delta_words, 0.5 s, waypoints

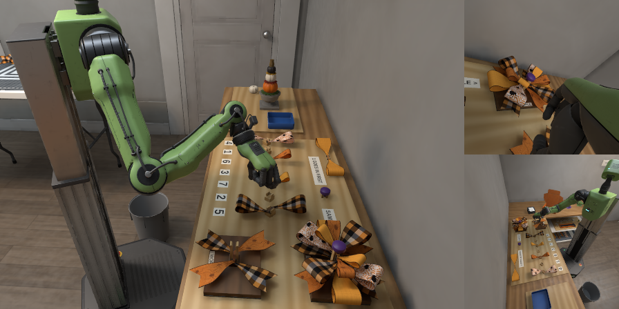R 87 580 734, 2 99 -12, 68 -10 -73, 15, tips 17 26 107, 17 67 108, 6 43 74, -10 40 66. Base. Camera 1593, 0 54 84, 100 0 0

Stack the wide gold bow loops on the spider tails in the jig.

R right 0 tipaway 0 open 1i500500500m500500500r500500500 B500500671
